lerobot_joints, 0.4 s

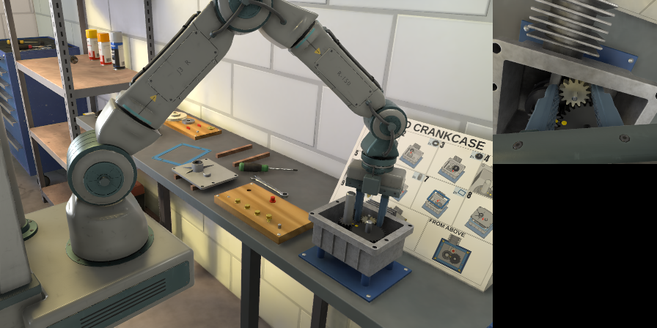R joints 20 38 -16 96 14 48 -62, 522 -283 109, 0 0 -100, 34 -94 0, 36. Torso joints 554. Base. Camera -214 -694 582, 61 68 -40, 75 -66 2
{"j1.pos": 20.0, "j2.pos": 38.3, "j3.pos": -16.2, "j4.pos": 95.8, "j5.pos": 13.6, "j6.pos": 47.9, "j7.pos": -62.0, "grip.pos": 33, "t1.pos": 553.9, "forward.pos": 0.0, "left.pos": 0.0, "turn_left.pos": 0.0}

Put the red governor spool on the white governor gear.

{"j1.pos": 19.8, "j2.pos": 37.4, "j3.pos": -16.4, "j4.pos": 95.5, "j5.pos": 13.2, "j6.pos": 49.0, "j7.pos": -61.7, "grip.pos": 44, "t1.pos": 553.9, "forward.pos": 0.0, "left.pos": 0.0, "turn_left.pos": 0.0}
